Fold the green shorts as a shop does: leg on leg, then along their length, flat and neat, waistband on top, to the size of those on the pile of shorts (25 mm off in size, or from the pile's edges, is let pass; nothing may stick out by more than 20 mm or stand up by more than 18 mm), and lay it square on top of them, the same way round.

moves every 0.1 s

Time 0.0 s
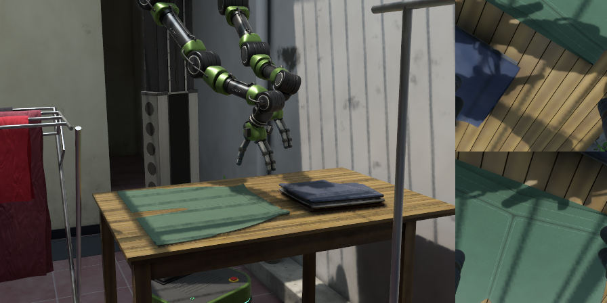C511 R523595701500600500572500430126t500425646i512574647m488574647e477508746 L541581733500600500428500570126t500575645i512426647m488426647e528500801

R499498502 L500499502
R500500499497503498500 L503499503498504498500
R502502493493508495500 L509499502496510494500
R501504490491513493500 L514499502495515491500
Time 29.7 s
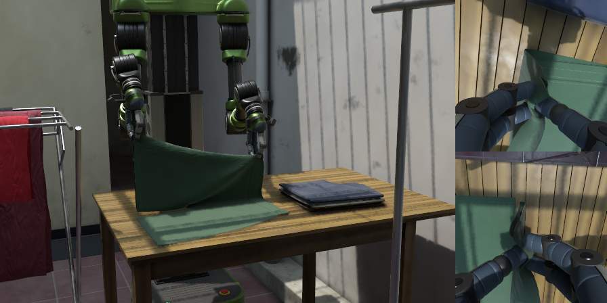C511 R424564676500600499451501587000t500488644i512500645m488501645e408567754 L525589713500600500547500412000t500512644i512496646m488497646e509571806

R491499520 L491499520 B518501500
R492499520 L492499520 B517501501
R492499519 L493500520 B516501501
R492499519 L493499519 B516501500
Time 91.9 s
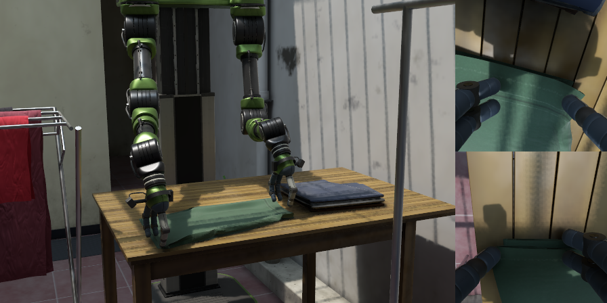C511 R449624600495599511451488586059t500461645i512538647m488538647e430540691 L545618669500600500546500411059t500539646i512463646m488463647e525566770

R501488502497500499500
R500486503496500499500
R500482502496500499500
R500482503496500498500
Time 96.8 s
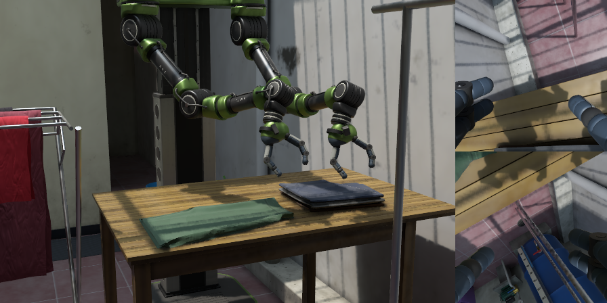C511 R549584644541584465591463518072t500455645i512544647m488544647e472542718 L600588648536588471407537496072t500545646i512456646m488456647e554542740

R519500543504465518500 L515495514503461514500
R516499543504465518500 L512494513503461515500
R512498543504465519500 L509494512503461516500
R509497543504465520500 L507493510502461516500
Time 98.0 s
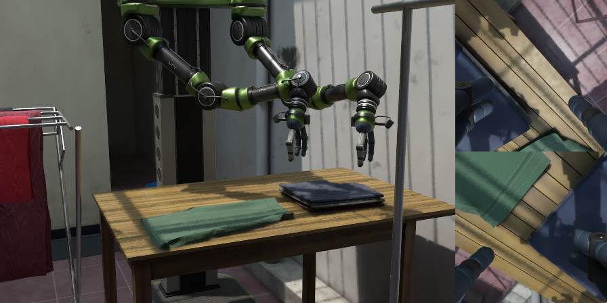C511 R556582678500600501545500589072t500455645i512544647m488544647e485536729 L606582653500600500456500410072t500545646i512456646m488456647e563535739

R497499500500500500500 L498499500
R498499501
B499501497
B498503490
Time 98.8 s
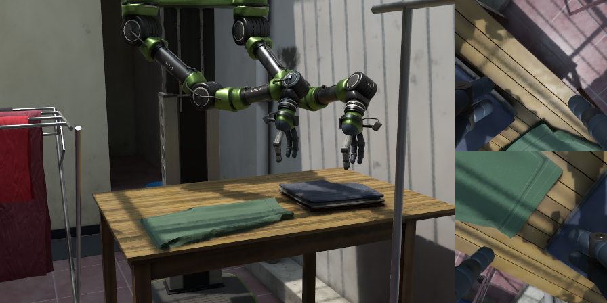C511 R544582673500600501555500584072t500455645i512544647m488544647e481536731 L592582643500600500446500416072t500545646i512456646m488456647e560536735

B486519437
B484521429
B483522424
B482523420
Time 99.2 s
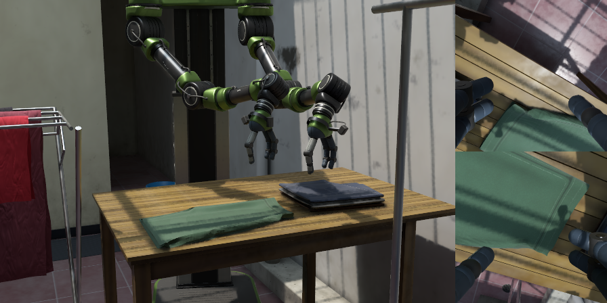C511 R523582668500600501571500571072t500455645i512544647m488544647e473536738 L563582629500600500430500429072t500545646i512456646m488456647e551535726

B482525418
B482525417
R499499501 B483524419
B483523423
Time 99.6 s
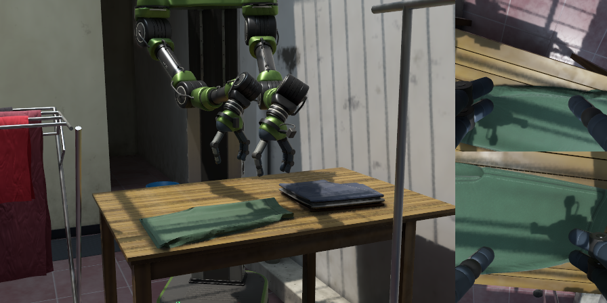C511 R498582668500600501585500552072t500455645i512544647m488544647e466536747 L528582621500600500415500447072t500545646i512456646m488456647e539535717

B484521428
B485519434
B488516443
B489514453
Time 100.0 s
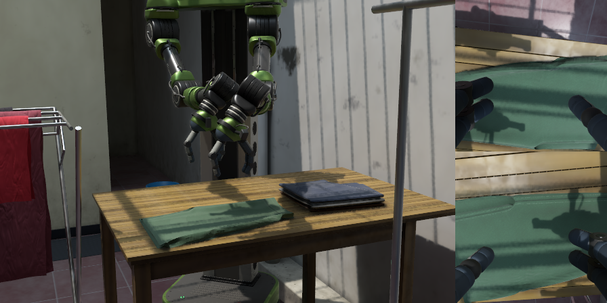C511 R479582672500600501593500536072t500455645i512544647m488544647e462536756 L500582620500600500407500463072t500545646i512456646m488456647e528535712

B492511463
B494507474
B497504487
hold
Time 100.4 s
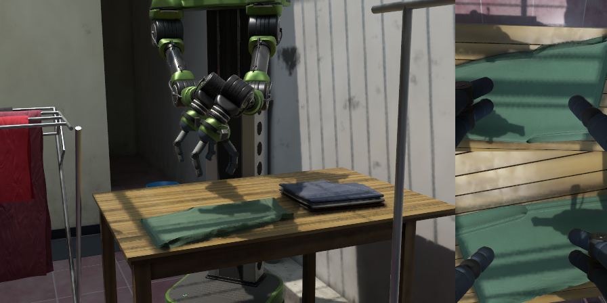C511 R473582674500600501595500530072t500455645i512544647m488544647e460536760 L490582620500600500405500469072t500545646i512456646m488456647e523535711

hold
hold
R500501502 L500501502
R500507502e500507498 L500507502e500506498
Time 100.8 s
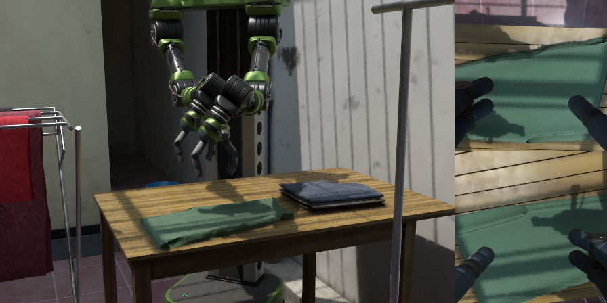C511 R473582674500600501595500530072t500455645i512544647m488544647e461536760 L490582620500600500405500469072t500545646i512456646m488456647e523536711

R500517502e500516498 L500516502e500515498
R499526502e500524498 L500526502e499523498
R499532501e500526498 L499532501e499525498
R499531501e500526498 L499531501e499525498
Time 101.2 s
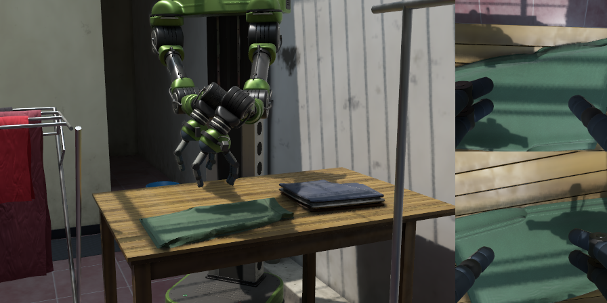C511 R473590674500600501595500530072t500455645i512544647m488544647e461543760 L490590620500600500405500469072t500545646i512456646m488456647e523542711

R499528501e500525498 L499528502e499525498
R499525501e500525498 L500524502e500524498
R500524502e500524498 L500523502e500524498
R500520502e500524498 L500520502e500523497
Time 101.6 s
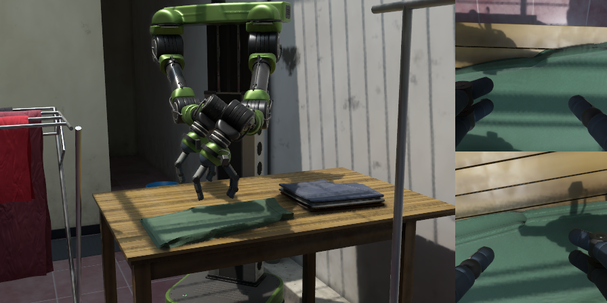C511 R473600674500600501595500530072t500455645i512544647m488544647e461552760 L490600621500600500405500469072t500545646i512456646m488456647e523552711

R500513502e500518498 L500513501e499517497
R499505501
hold
hold
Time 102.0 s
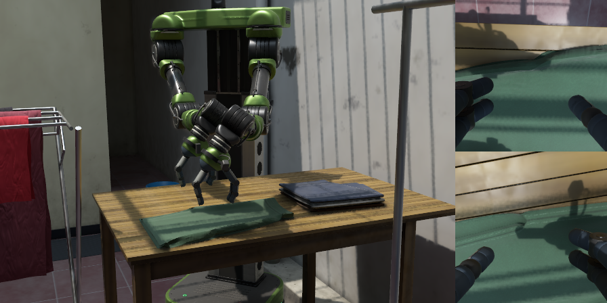C511 R473603673500600501595500530072t500455645i512544647m488544647e461557760 L490603620500600500405500469072t500545646i512456646m488456647e523557711

L499499502
hold
hold
R500509500 L499508503
R501517498499500500500 L499517505
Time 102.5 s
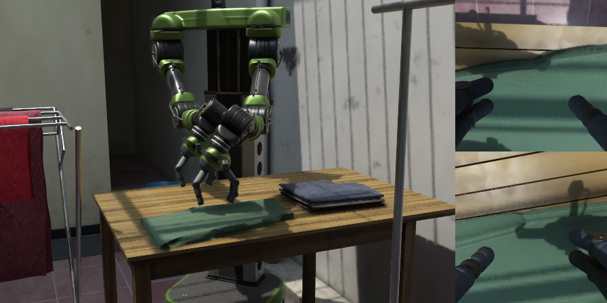C511 R473603673500600501595500530072t500455645i512544647m488544647e461557760 L490603620500600500405500469072t500545646i512456646m488456647e523557711

R502524497 L498524506
R503524496 L498524506
R502523496 L498522505
R502522496 L498521505
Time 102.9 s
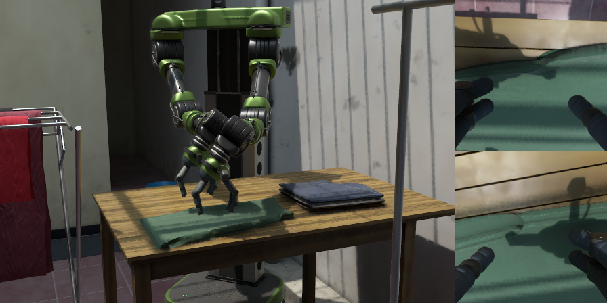C511 R474611672500600500595500530072t500455645i512544647m488544647e461556759 L490611622500600500405500469072t500545646i512456646m488456647e523559713

R501520497 L498520505
R501519498 L498519505
R501517498 L499518505
R501516498 L499516504500501500500
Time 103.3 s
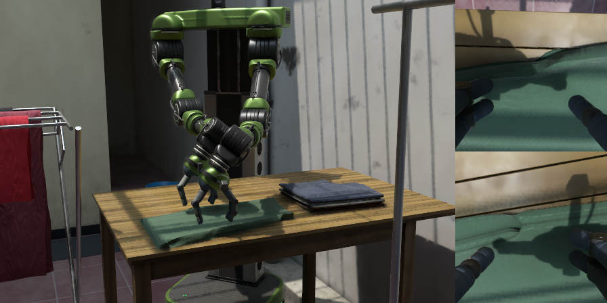C511 R474619670500600500595500530072t500455645i512544647m488544647e462553757 L489619623500600500405500469072t500545646i512456646m488456647e523560714

R501514498 L499514504
R501513499 L499512503
R501510499 L499510503
R500509500 L499508503
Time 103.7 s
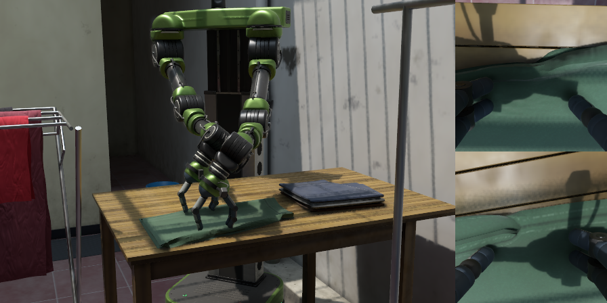C511 R475624669500600500595500530072t500455645i512544647m488544647e463549754 L489624624500600500405500470072t500545646i512456646m488456647e523560714

R500506501 L499506503
R500504501 L499504503
hold
hold
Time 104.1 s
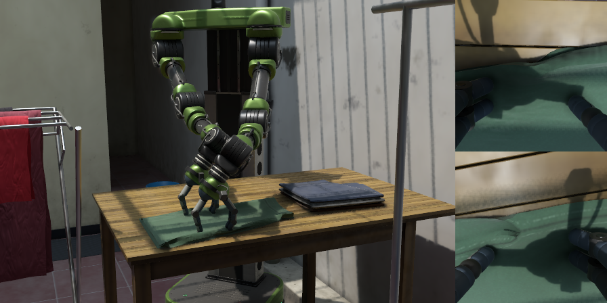C511 R475626669500600500595500530072t500455645i512544647m488544647e464547753 L489626624500600500405500470072t500545646i512456646m488456647e523560714

R499500502
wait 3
Rt500499500
L499499502
L498499503
Ri500501500
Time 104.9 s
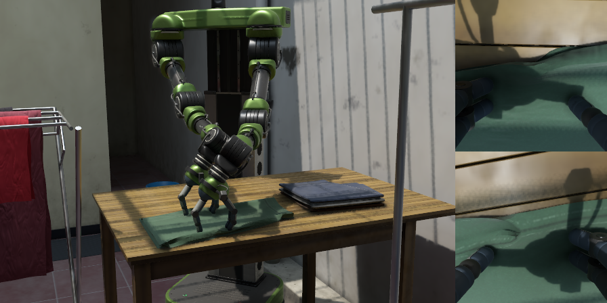C511 R475626668500600500595500530073t500455645i512544647m488544647e464546753 L489626624500600500405500470072t500545646i512456646m488456646e523560714

hold
hold
Rm500500499
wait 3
Rt500503500i500497500m500496501 L499500501t500497499i500504500m500503500
R499501502t500512500i500488500m500488501 Lt500489500i500512500m500512500
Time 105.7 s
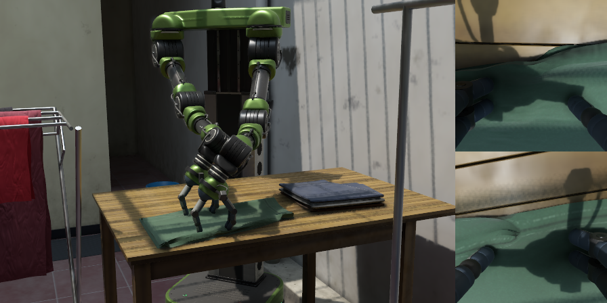C511 R475626668500600500595500530070t500456645i512543646m488543646e464546753 L489626624500600500405500470069t500544645i512457646m488457646e523561714

Rt500512500m500488501 Lt500488500i500512500
Rt500512500i500488500m500488500 Lt500488500i500512500m500512500
Rt500512500i500488500m500488500 Lt500488500i500512500m500512500
Rt500511500i500488500m500488500 Lt500492500i500507500m500508500
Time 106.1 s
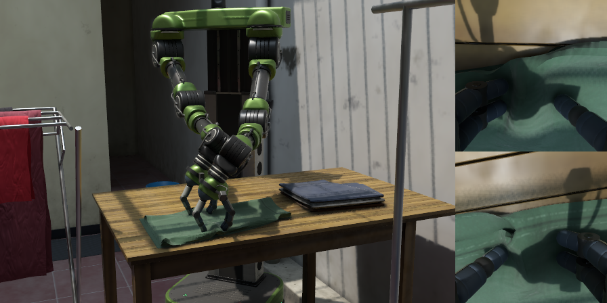C511 R475626668501600500595499530043t500471646i512531647m488530647e464545752 L488626624500600500405500470041t500530646i512472647m488471647e522560714

Rt500505500i500494500m500494500 Lt500494499m500504499
Rt500504500i500495500m500494500 Lt500489497i500508498m500508498
Rt500503499i500498499m500497499 Lt500486496i500511498m500511498
Rt500508498i500494499m500493498 Li500510498m500510498
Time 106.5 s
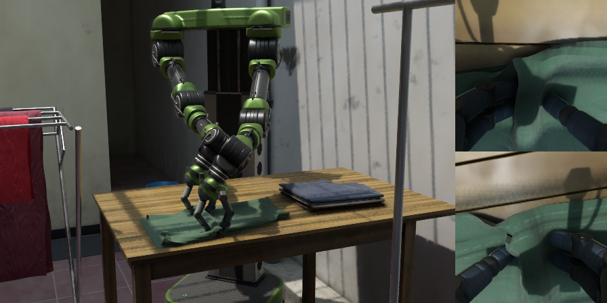C511 R475626668501600500595499530033t500476645i512526646m488526647e464545752 L488626624500600500405500470021t500518643i512480645m488479645e522560714

Rt500512496i500491498m500490497 Lt500492498i500508499m500508499
Rt500512496i500490498m500489497 Lt500496500
Lt500500501i500502500m500502500
Rt500503500m500497500 Lt500502502i500500501m500500501
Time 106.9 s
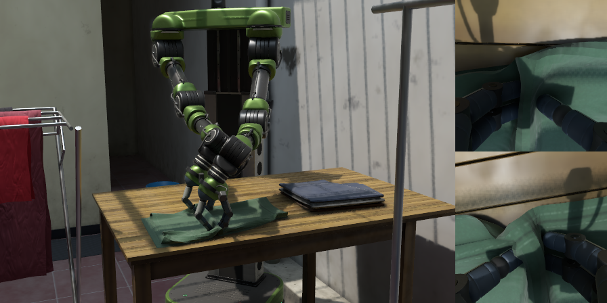C511 R475626668500600500595500530014t500487642i512519645m488516644e464545752 L488626624500600500405500470012t500514643i512485645m488484645e522560714

Rt500499501i500498500m500500501 L500499502i500499501m500499501
Rt500498502i500500501m500501501 Lt500502501i500499501m500499501
Rt500498502m500501501 Lt500502501m500499501
Rt500498501i500501501 Li500499501m500499501
Rt500498501m500501501 Lt500502501
hold
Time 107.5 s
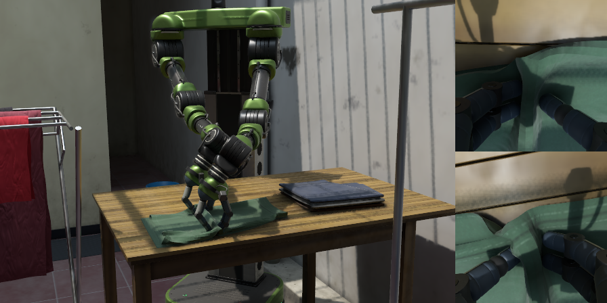C511 R475626668500600500595500530018t500483645i512519646m488517646e464545752 L488626624500600500405500470016t500517645i512484646m488483646e522561714

hold
Rm500501501
Rt500496501i500503501m500504501 Lt500503501i500497501m500497501
Rt500486502i500512502m500513502 Lt500514502i500486502m500487502
Rt500476501i500522501m500524501 Lt500525501i500476501m500476501
Rt500475500i500523501m500525500 Lt500525500i500474500m500475500
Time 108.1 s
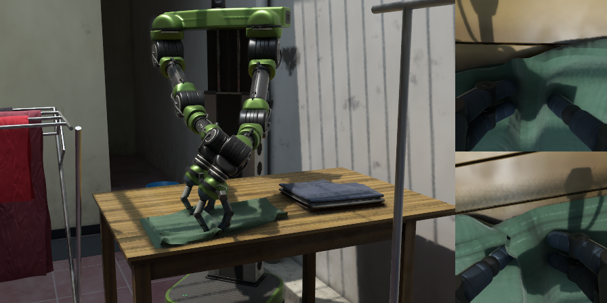C511 R475626668500600500595500530031t500475646i512524646m488523647e464545752 L488626624500600500405500470030t500524646i512477647m488477647e522561714

Rt500479499i500521500m500522499 Lt500521499i500478499m500478499
Rt500485498i500517499m500517498 Lt500515498i500483498m500483498
Ri500514499m500512499 Li500488498m500488498
Rt500494499i500511499m500508499 Lt500506499m500492499
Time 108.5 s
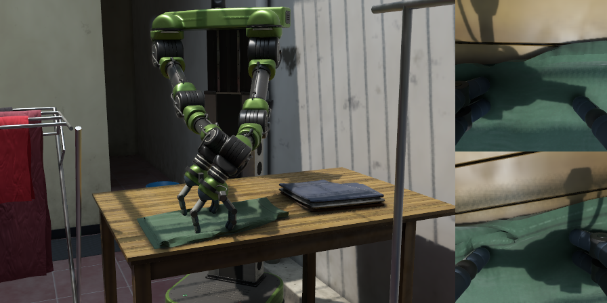C511 R475626668500600500595500530081t500450645i512546646m488549646e464545752 L488626624500600500405500470082t500551645i512451646m488452646e522561714

Rt500499500i500503500m500502500 Lt500500501i500498500m500498500
Rt500507501i500494501m500493501 Lt500491501i500507501m500508501
Rt500513501i500489501m500488501 Lt500484500i500513501m500513501
Rt500517500i500486500m500485500 Lt500483499i500514500m500514500
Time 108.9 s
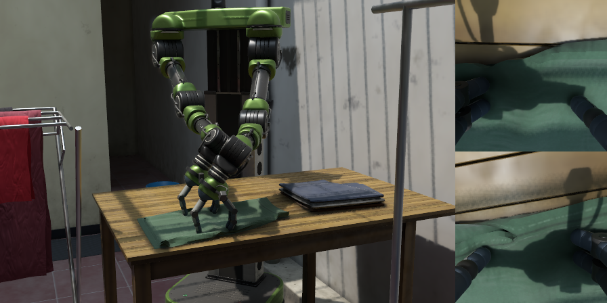C511 R475626668500600500595500530078t500452645i512545646m488548646e464545752 L489626624500600500405500470077t500547645i512452646m488453646e522561714

Lt500488499i500511500m500512500
Ri500491500m500491500 Lt500493500i500509500m500509500
Rt500505500i500493500m500494500 Lt500496500m500507500
Rt500503500 Li500505500
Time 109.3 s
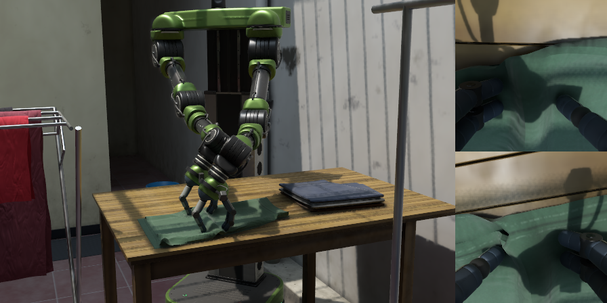C511 R475626668500600500595500530051t500466645i512533646m488535646e464545752 L489626624500600500405500470049t500533645i512466646m488467646e522561714

Rm500497500
Rm500497500
Lt500499501
Rt500499500 Lt500500501
Rm500499500
hold
Ri500498501
hold
R498500503
hold
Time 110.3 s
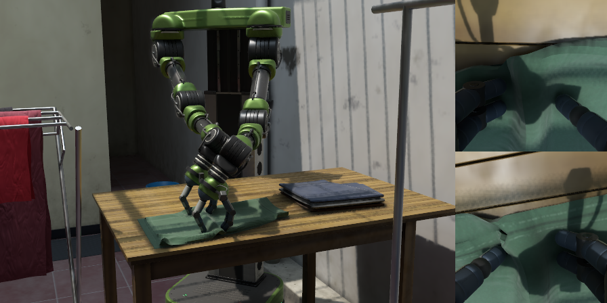C511 R475626668500600500595500530048t500467645i512531647m488532646e464545752 L489626624500600500405500470047t500532645i512468646m488469646e522561714

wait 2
Rt500498501i500501500m500501501 Lt500501500i500499500m500499500
Rt500493501i500506500m500506501 Lt500507501i500494501m500494501
Rt500488500i500512500m500512500 Lt500513500i500488500m500487500
Rt500488500i500514500m500513500 Lt500513500i500487500m500486500
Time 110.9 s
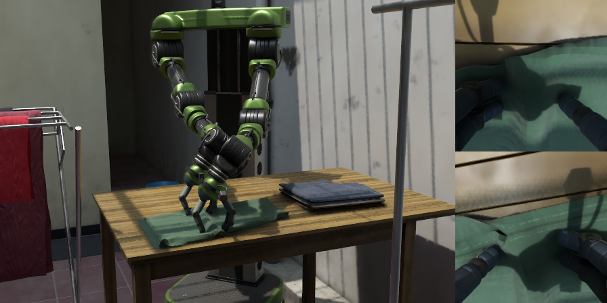C511 R475626668500600500595500530054t500463646i512533646m488535647e464546752 L488626624500600500405500470053t500536646i512465647m488466647e522561714

Rt500490500i500513500m500512500 Lt500511499i500488500m500488500
Rt500493500i500511500m500509500 Lt500508499i500491500m500491500
Ri500510500m500507500 Lt500506500i500493500m500493500
Lt500504500
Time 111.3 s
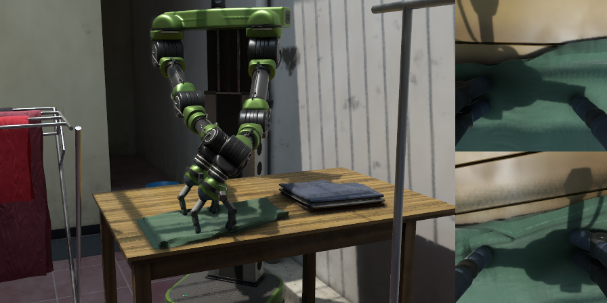C511 R475626668500600500595500530078t500452646i512545646m488547647e463546752 L488626624500600500405500470080t500549645i512452647m488453647e522561714

Lt500502500
Ri500502500 Lt500496500i500502500m500502500
Rt500505500i500496500m500496500 Lt500490500i500507500m500508500
Rt500510500i500492500m500492500 Lt500485500i500511500m500512500
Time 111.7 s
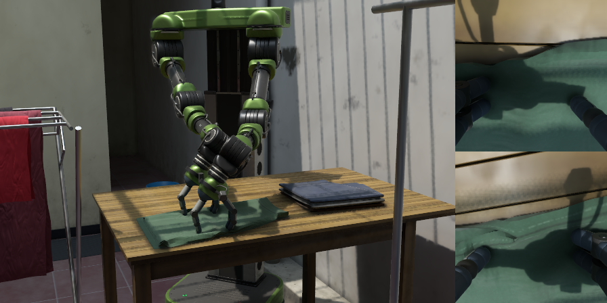C511 R475626668500600500595500530077t500452645i512545646m488548647e464546752 L488626624500600500405500470073t500545645i512454647m488455646e522561714

Rt500513499i500490500m500490500 Lt500487499i500511500m500511500
Lt500491499i500509499m500509499
Ri500493500m500493500 Lt500495499i500507499m500507499
Rt500503500i500494500m500494500 Lt500497500i500505500m500505500
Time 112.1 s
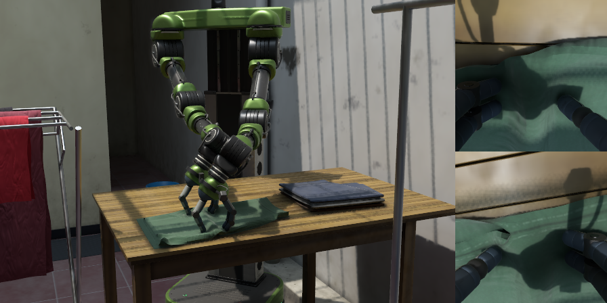C511 R475626668500600500595500530058t500463645i512537646m488539647e464546752 L489626624500600500405500470052t500534644i512464646m488465646e523561714

hold
hold
Li500502500
hold
hold
Rt500500501 Lt500500501i500501500
hold
Rm500499500
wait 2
Rt500499500i500500501 Lt500501500i500499500m500500501
Rt500494500i500505501m500504500 Lt500507500i500494500m500494500
Rt500489500i500510500m500509500 Lt500513500i500488500m500488500
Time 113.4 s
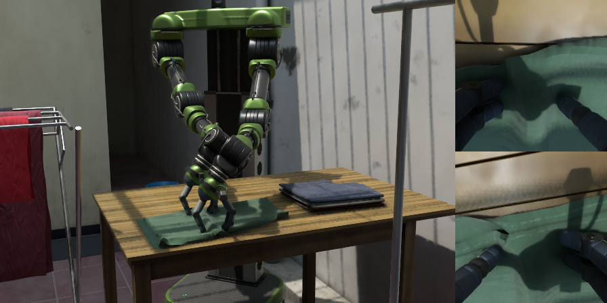C511 R475626668500600500595500530057t500463646i512536647m488538647e464546752 L489626624500600500405500470053t500535646i512465646m488466647e522561714

Rt500489500i500512500m500510500 Lt500513500i500487500m500487500
Rt500490500i500512500m500509500 Lt500511500i500489500m500488500
Rt500493499i500510500m500507500 L500499501t500508500i500492500m500491500
Rt500495499i500509500m500505500 Lt500506499i500494500m500493499
